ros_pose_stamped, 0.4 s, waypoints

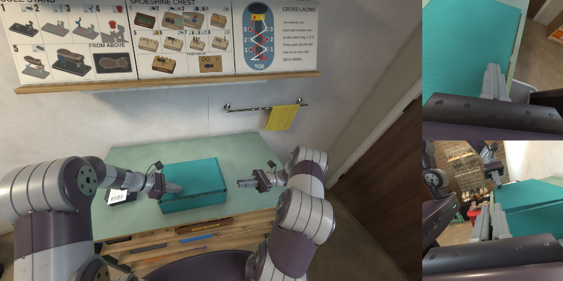R 364 -211 157, 2 100 6, 100 -1 -7, 9. L 390 64 146, 9 -76 -64, -98 -17 6, 0. Base. Camera 26 -16 706, 76 -14 -64, -18 -98 0
right_pose: {position: {x: 0.3637, y: -0.2106, z: 0.1572}, orientation: {x: -0.507, y: -0.464, z: -0.500, w: 0.527}}
right_gripper: {position: 0.0094}
left_pose: {position: {x: 0.3902, y: 0.0640, z: 0.1457}, orientation: {x: 0.701, y: -0.575, z: 0.304, w: 0.293}}
left_gripper: {position: 0.0000}
base: {forward: 0.0000, left: 0.0000, turn_left: 0.000}

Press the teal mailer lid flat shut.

right_pose: {position: {x: 0.3641, y: -0.2099, z: 0.1571}, orientation: {x: -0.512, y: -0.461, z: -0.495, w: 0.530}}
right_gripper: {position: 0.0097}
left_pose: {position: {x: 0.3877, y: 0.0644, z: 0.1259}, orientation: {x: 0.691, y: -0.585, z: 0.329, w: 0.268}}
base: {forward: 0.0001, left: 0.0000, turn_left: 0.000}
